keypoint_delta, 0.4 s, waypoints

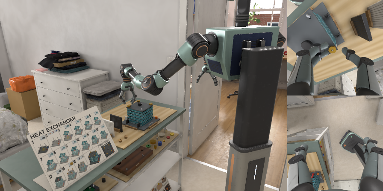R 491 533 1763, 1 100 -1, 79 -1 -61, 126, tips 0 -80 143, 12 78 144, -12 79 144. L -125 571 1488, -1 100 0, -94 -1 -34, 34, tips 0 26 146, 12 -25 147, -12 -25 146. Base. Camera 759, -1 33 94, 100 3 0

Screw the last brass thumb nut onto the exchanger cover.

R500500500t500501500i500500500m500500500 L465505443524501467479501533t500501500i500500500m500500501 B500500500
